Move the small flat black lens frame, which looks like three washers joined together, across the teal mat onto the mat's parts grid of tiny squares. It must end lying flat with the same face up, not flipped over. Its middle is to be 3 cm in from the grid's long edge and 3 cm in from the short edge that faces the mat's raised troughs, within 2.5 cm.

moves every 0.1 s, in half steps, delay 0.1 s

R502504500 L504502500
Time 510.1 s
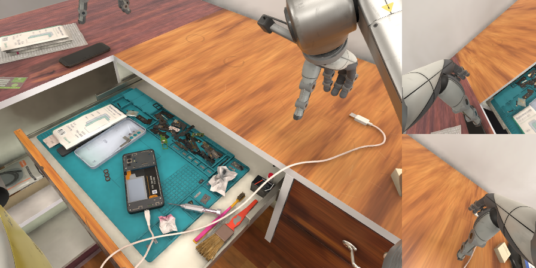C544 R556586368500600500578500563104t509490633i525612635m507613635r489613631e552559269 L436573443500600500422500437104t509510633i525388635m506387635r489387631e346575420

Ri499500500m500498500
R504502500i497500500m499479498r500489501
R504502500i494500500m498453484r499455493
Ri493500499m500441458r499437468
Rm501457454r500445443
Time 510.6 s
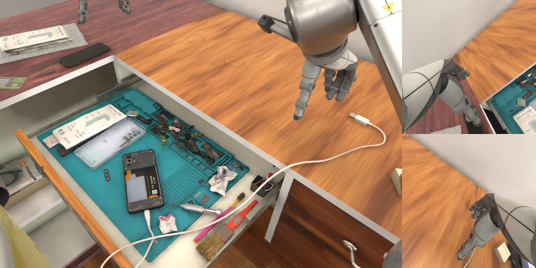C544 R556586367500600500578500563089t509490633i520612635m505577627r488583630e552559269 L436573443500600500422500437104t509510633i525388635m506387635r489387631e346575420

Rm502481466r501474449
Rr501494475
Rm500499493r501499493
Rm500500495r501501497
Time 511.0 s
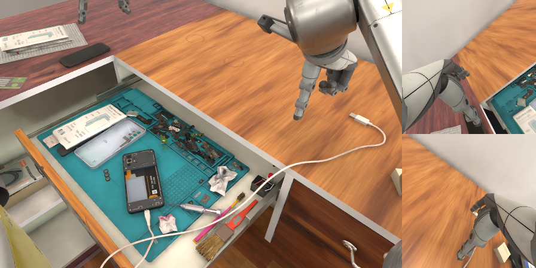C544 R556586367500600500578500563073t509490633i517612634m507547585r489543575e552559269 L436573443500600500422500437104t509510633i525388635m506387635r489387631e346575420

hold
Rr500501498e502508502
Re505518508
Rt500502501i499498501e507528509
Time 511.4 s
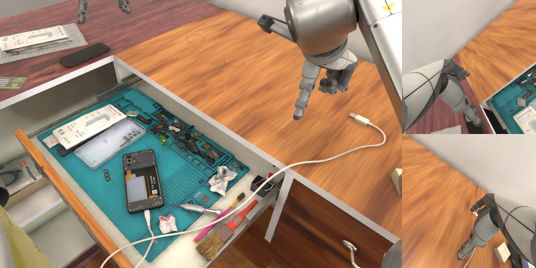C544 R556586367500600500578500563073t509490633i517612634m507547581r489544572e552560269 L436573443500600500422500437104t509510633i525388635m506387635r489387631e346575420

R490504499t501506501i499491502
R472504499500502500500t501509501i499487502
R443502496500504500500t501510500i500486500
R419502494500506500500i500490499e492488517
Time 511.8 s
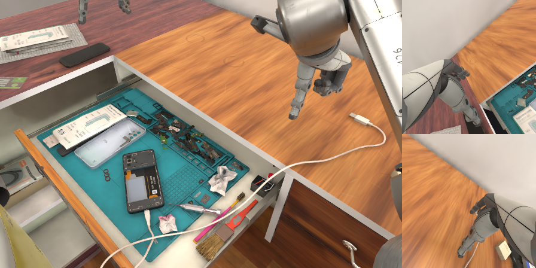C544 R552586367500600500578500562062t510496634i516601636m507547581r489544572e553563271 L436573443500600500422500437104t509510633i525388635m506387635r489387631e346575420

R401506492500508500500i500492496e489486525
R395512493500508500500t500502499i500491493e483478530
R393516493500508500500t501505499i500491490e475460529
R393518493500508500500t502509496i501490491e465442530
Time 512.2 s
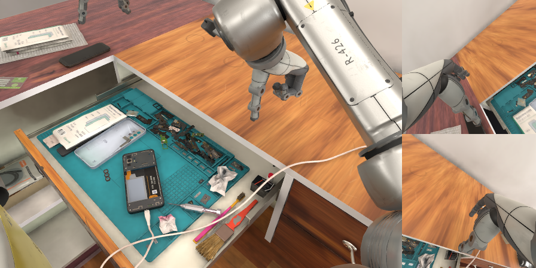C544 R531587366501600501581498558049t511503634i516588630m507547581r489544572e551561275 L436573443500600500422500437104t509510633i525388635m506387635r489387631e346575420

R395522493500508500500t502511493i501491495e464450538
R397526493500508500500t502510490i501490498e467476552
R397532495500508500500t502510492i500495500
R397536495500508500500t502510495i500495500
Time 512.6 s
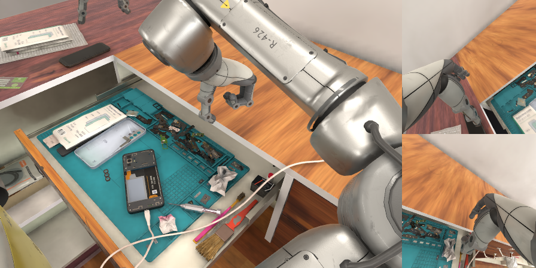C544 R509592364502600502585497553029t514516626i517576623m507547580r489544572e544552283 L436573443500600500422500437104t509510633i525388635m506387635r489387631e346575420

R399538494498508500500t501509498i500497500
R401542494498508500500t501507499
R403546494500508500500t501505500
R405550494500508500500t499498499i500497499
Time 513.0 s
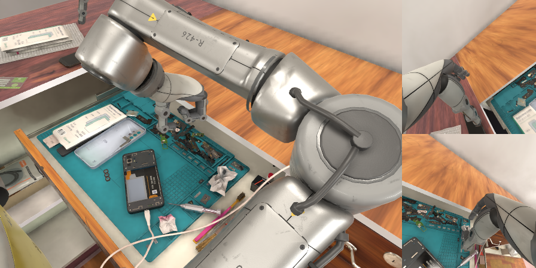C544 R487600363504600501588496548018t516526622i518573623m507547580r489544572e535551298 L436573443500600500422500437104t509510633i525388635m506387635r489387631e346575420

R407552494500508500500t500505499i502490497m500500497r500500497
R407556494500508500500t500502500i500500501m500501500r500500499
R409562493500508500500t500507499i500497499m500500499r500500499
R413566493500508500500t500501501i499505502m500500502r500500502
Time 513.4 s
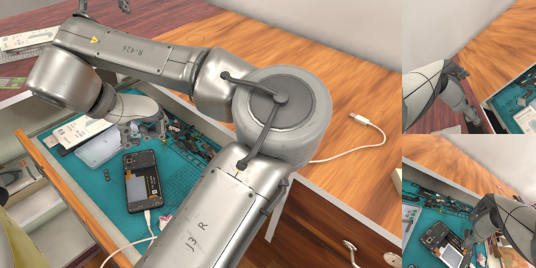C544 R467610361505600502590495542013t516529622i518569623m507547579r489544570e522553313 L436574443500600500422500437104t509510633i525388635m506387635r489387631e346575420

R419570492500506502500m500500501e426538566
R423576492500504502500r500500501e428546562
R433574491t500499500e435544551
R447568491e444540540
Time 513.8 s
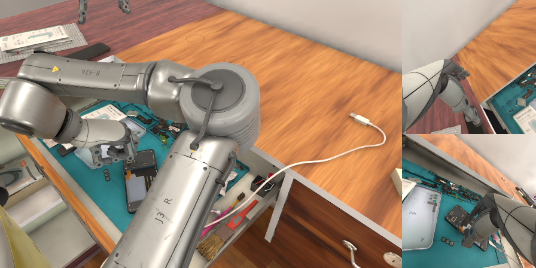C544 R450625360505600502592495539013t516530622i518572624m507547580r489544571e507560327 L436574443500600500422500437104t509510633i525388635m506387635r489387631e346575420

R463554494e459534528
R477540496e472534521
R490524497e485530514
Re493518507
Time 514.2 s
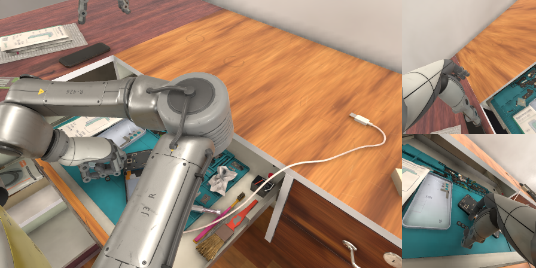C544 R442635358505600502592495539014t516529622i518572624m507547580r489543571e499568333 L436574443500600500422500437104t509510633i525388635m506387635r489387631e346575420

R502502500500500500500
hold
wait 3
R504504500
hold
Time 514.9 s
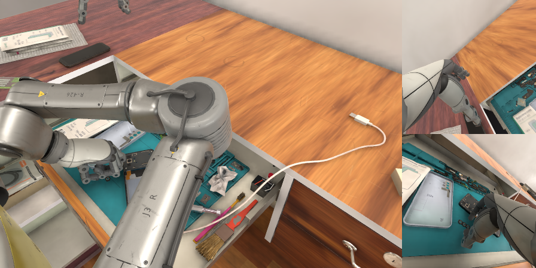C544 R442635358505600502592495539014t516529622i518572624m507547580r489543571e499570334 L436574443500600500422500437104t509510633i525388635m506387635r489387631e346575420

R504502500
hold
hold
R500506504t500502500i500497500e490496503
R501510510t501505500i501494500e486492503
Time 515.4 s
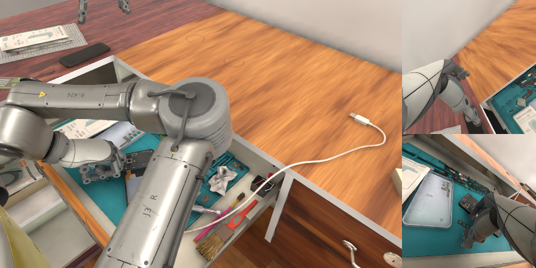C544 R442636358505600502592495539014t516529622i518572624m507547580r489543571e499571334 L436574443500600500422500437104t509510633i525388635m506387635r489387631e346575420

R501510508e490498503
Rt501505500i501494500e494512505
R502506500t501505500i500494500
R502506500t501505500i500494500
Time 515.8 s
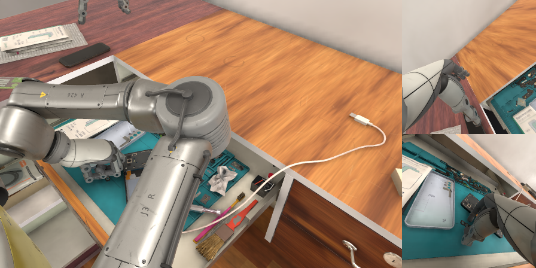C544 R442637360505600502592495539006t517534622i519566624m507547580r489543571e498571334 L436574443500600500422500437104t509510633i525388635m506387635r489387631e346575420

Rt501505500i501494499
Rt501505500i501494499
Rt501505500i501494499
Rt500501499i500498499
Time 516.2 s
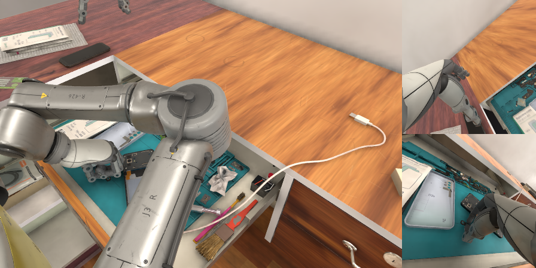C544 R442637360505600502592495539000t518539622i519561624m507547580r489543571e498572334 L436574443500600500422500437104t509510633i525388635m506387635r489387631e346575420

Rt500504498i500495497m500500498r500500498
Rt501505498i501494497m500500496r500500497
R502500500r500500497e494486499
R502496500m500500497r500500497e494476497
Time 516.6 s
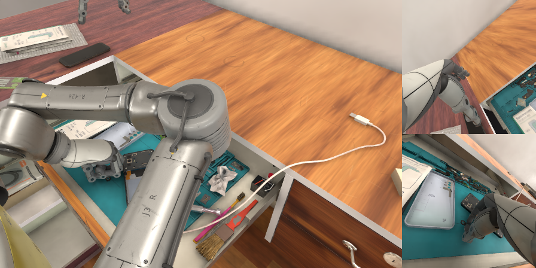C544 R442637360505600502592495539000t518539622i519561624m507547578r489544570e498572334 L436574443500600500422500437104t509510633i525388635m506387635r489387631e346575420

R502490500m500500497r500500497
R502484500m500500497r500500497
R504482500
R504482500m500500497r500501497
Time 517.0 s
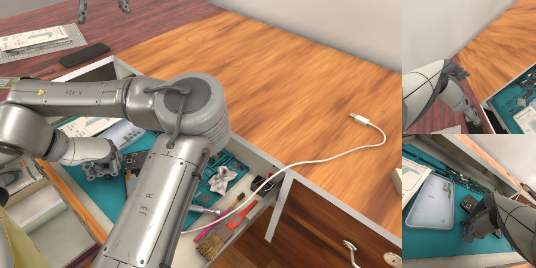C544 R442635360505600502592495539000t518539623i519561624m507547574r489544566e498568334 L436573443500600500422500437104t509510633i525388635m506387635r489387631e346575420

hold
R502498500
Rm500501498r500501498
hold
R506500499
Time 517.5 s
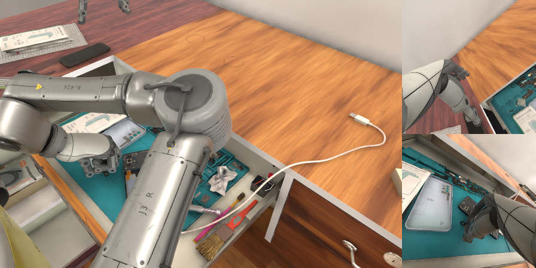C544 R442633360505600502592495539000t518539623i519561624m507547571r489545563e498566333 L436574443500600500422500437104t509510633i525388635m506387635r489387631e346575420

R520494498e507476491
R538486498e520448476
R566482497e534422456
R588482495e544408439
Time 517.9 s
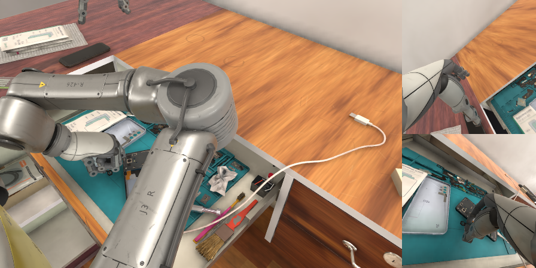C544 R446631359505600502592495539000t518539623i519561624m507548570r489545562e500562331 L436573443500600500422500437104t509510633i525388635m506387635r489387631e346575420

R602486493e549410429
R608494493e559442431
R610502493
R608510495
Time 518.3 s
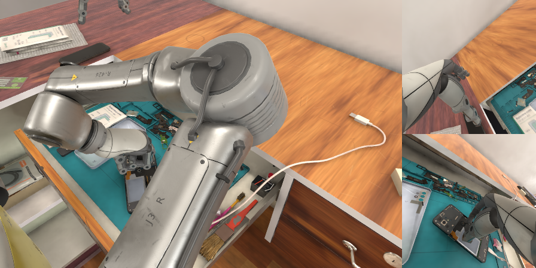C544 R465628358505600502592495539000t518539623i519561624m507548570r489545562e512546317 L436573443500600500422500437104t509510633i525388635m506387635r489387631e346575420

R600522496
R590528495
R566532495
R542530498
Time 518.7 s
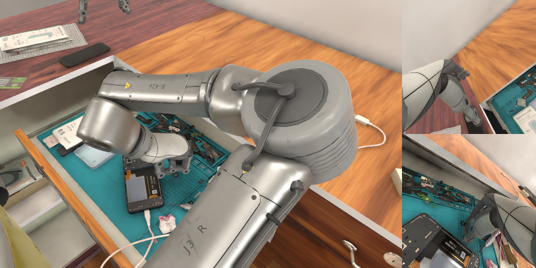C544 R485632357504600502592495539000t518539623i519561624m507548570r489545562e527548306 L436573443500600500422500437104t509510633i525388635m506387635r489387631e346575420

R522524500
R512516499
hold
R504504500
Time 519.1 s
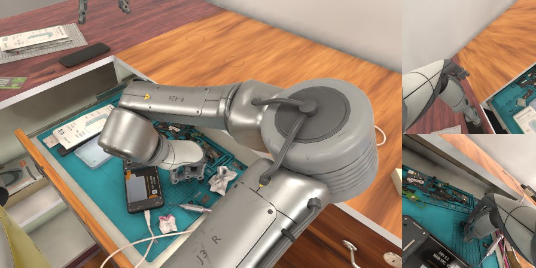C544 R491636357504600502592495539000t518539623i519561624m507548570r489545562e531551304 L436574443500600500422500437104t509510633i525388635m506387635r489387631e346575420

hold
hold
R502506500t501505498i500497498
Rt500502499i500499499
Rt500499500i500501500
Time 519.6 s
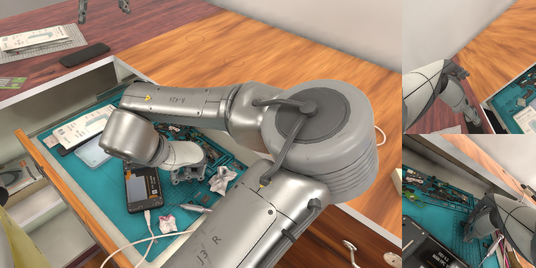C544 R491637357505600502592495539000t518539623i519561624m507548570r489545562e531551304 L436573443500600500422500437104t509510633i525388635m506387635r489387631e346575420

hold
R502496500t500498500i500501500
R502490500t499497500i499504500m500499503r500499503
R498482498t499494500i499507500m500499506r500499506
